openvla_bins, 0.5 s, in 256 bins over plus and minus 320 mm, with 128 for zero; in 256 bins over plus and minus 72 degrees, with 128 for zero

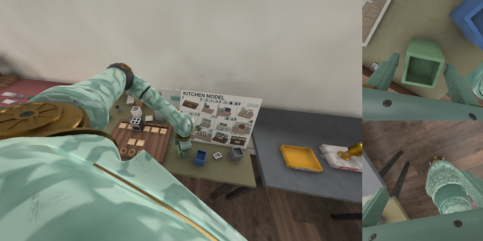R 507 332 198, 0 64 77, -31 73 -61, 110. L 11 150 659, 0 64 77, 24 74 -62, 70. Base. Head 39 50. Camera 667, 0 -64 -77

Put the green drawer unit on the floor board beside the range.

128 128 128 128 128 128 255 128 129 129 128 128 128 101 128 128 128 128 128
